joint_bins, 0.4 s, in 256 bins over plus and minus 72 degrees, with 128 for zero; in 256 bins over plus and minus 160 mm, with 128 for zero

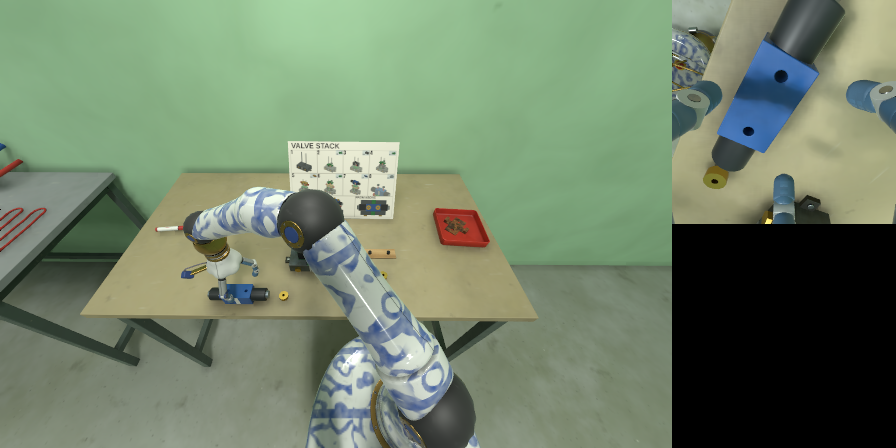R joints -40 48 24 79 -21 57 69, 378 455 71, 1 1 -100, 100 -1 1, 95, tips 0 -55 147, 48 28 146, -49 28 147. Torso joints 569. Base. Head 0 48. Camera 19 151 731, 67 0 -74, 0 -100 0

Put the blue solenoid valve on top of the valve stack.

127 133 126 129 127 123 129 172 128 128 128 128 128 128 128 128 128 128 128 128 128 128 128
